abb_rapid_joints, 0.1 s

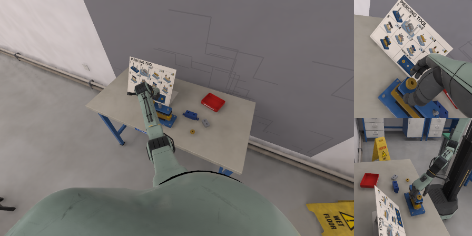R joints -48 39 62 -19 -69 32, 608 523 962, 0 0 -100, 95 31 0, 60, tips 19 17 149, 30 96 150, 8 96 150, -13 48 79. Torso joints 742. Base. Camera 94 36 1713, 51 29 -81, 49 -87 0
MoveAbsJ [-48.3,38.6,62.5,-19.1,-69.0,32.2], vmax, fine, tool0;
g_MoveTo 60.0;
Set_thumb [19.4,16.7,148.8];
Set_index [30.5,96.1,150.2];
Set_middle [8.4,95.5,149.7];
Set_ring [-13.3,47.9,79.4];
Set_torso [742.1];
Set_base [0.0,0.0,0.0];

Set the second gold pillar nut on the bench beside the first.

MoveAbsJ [-48.3,38.6,62.5,-19.1,-69.1,32.2], vmax, fine, tool0;
g_MoveTo 56.4;
Set_thumb [19.4,19.7,148.8];
Set_index [30.5,93.1,150.2];
Set_middle [8.4,92.5,149.7];
Set_ring [-13.3,47.9,78.9];
